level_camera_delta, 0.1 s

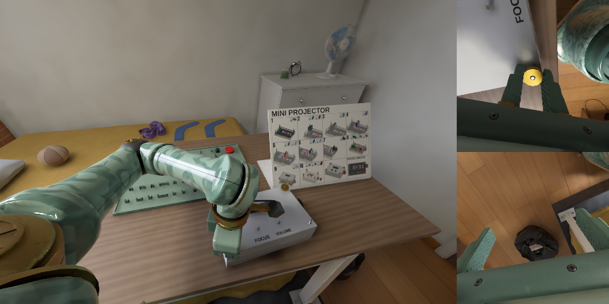R 528 303 -109, 0 100 0, -100 0 3, 110. L 5 402 189, 0 100 0, -17 0 -99, 24. Base. Head 36 35. Camera 1283, 0 58 82, 100 0 0

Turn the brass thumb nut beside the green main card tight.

R500500500 L500500499499509500494 B500500500
